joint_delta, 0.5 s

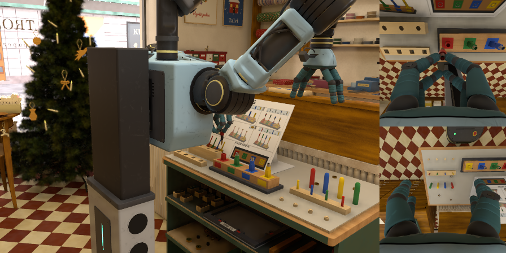R joints -8 134 27 111 -44 87 124, 390 -272 356, 0 0 -100, 0 100 0, 112, tips 19 -66 131, 19 66 131, -19 66 131, -19 -66 131. L joints 113 44 -110 122 -79 79 -16, 385 129 174, 0 1 -100, 0 -100 -1, 6, tips 18 11 130, 19 -12 131, -19 -7 128, -19 7 128. Torso joints 690. Base. Camera -483 -801 481, 60 77 -23, 79 -61 1

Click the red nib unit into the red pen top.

R500499500500500500500500 L486470498497491480527494t500496498i500507497m500501500r500499500 B500500500
